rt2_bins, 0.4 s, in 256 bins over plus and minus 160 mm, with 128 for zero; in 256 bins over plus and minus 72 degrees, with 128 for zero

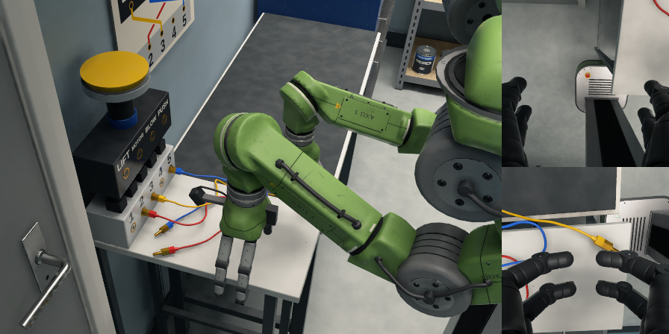R 342 -150 68, 0 1 -100, -100 4 0, 21, tips 18 -19 131, 18 18 130, -18 19 131, -18 -18 130. L 357 151 187, 0 0 -100, 0 -100 0, 126, tips 18 74 147, 18 -74 147, -18 -74 147, -18 74 147. Base. Camera 186 722 932, 21 -71 -67, -95 -30 3

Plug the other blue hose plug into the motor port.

0 125 105 119 128 128 192 212 128 128 128 128 128 128 128 128 128 128 128 128 128 128 128 128 128 128 0 128 128 128 128 128 128 128 128 128 128 128 128 128 128 128
